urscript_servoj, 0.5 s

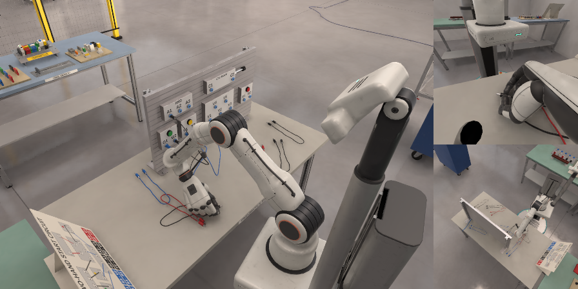R joints 11 50 91 -147 -104 80, 427 -118 10, -40 -37 -84, -68 73 0, 0, tips 24 51 155, 26 78 157, 9 62 97, -14 58 86, -30 57 78. Torso joints 531. Base. Camera -31 654 1093, 40 -67 -63, -85 -52 1
servoj([0.1881, 0.8798, 1.5940, -2.5628, -1.8195, 1.3935])
rq_move(255)
set_thumb([0.024, 0.051, 0.155])
set_index([0.026, 0.078, 0.157])
set_middle([0.009, 0.062, 0.097])
set_ring([-0.014, 0.058, 0.086])
set_little([-0.030, 0.057, 0.078])
set_torso([0.531])
set_base([0.000, 0.000, 0.0000])

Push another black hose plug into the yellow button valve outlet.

servoj([0.1886, 0.8499, 1.6012, -2.5469, -1.8537, 1.4104])
set_thumb([0.025, 0.057, 0.152])
set_index([0.027, 0.072, 0.154])
set_middle([0.009, 0.063, 0.090])
set_ring([-0.014, 0.060, 0.080])
set_little([-0.030, 0.059, 0.073])
set_base([0.000, 0.000, 0.0002])
